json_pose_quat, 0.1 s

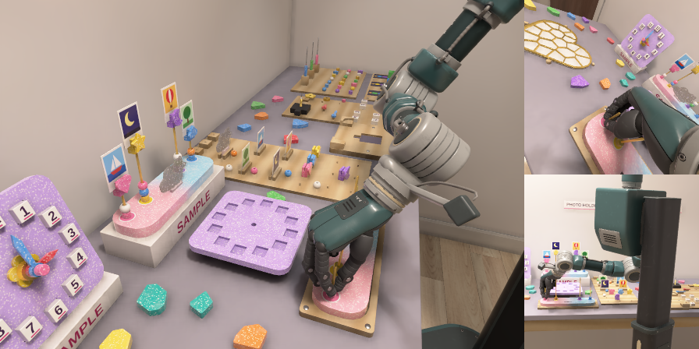R 488 68 866, 5 8 -100, 100 -7 5, 0, tips 16 41 124, 23 52 124, 6 55 126, -10 40 63, -21 39 57. Base. Camera 669 381 1255, -20 -83 -52, -97 23 1
{"arm": {"position": [0.488, 0.068, 0.866], "rotation": [0.011, -0.728, -0.684, -0.045], "gripper": 0.000, "thumb": [0.016, 0.041, 0.124], "index": [0.023, 0.052, 0.124], "middle": [0.006, 0.055, 0.126], "ring": [-0.010, 0.040, 0.063], "little": [-0.021, 0.039, 0.057]}, "base": [0.000, 0.000, 0.000]}

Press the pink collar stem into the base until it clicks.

{"arm": {"position": [0.485, 0.067, 0.847], "rotation": [0.013, -0.729, -0.683, -0.040], "thumb": [0.017, 0.055, 0.119], "index": [0.023, 0.048, 0.123], "middle": [0.006, 0.046, 0.122], "ring": [-0.010, 0.040, 0.060], "little": [-0.020, 0.040, 0.055]}}
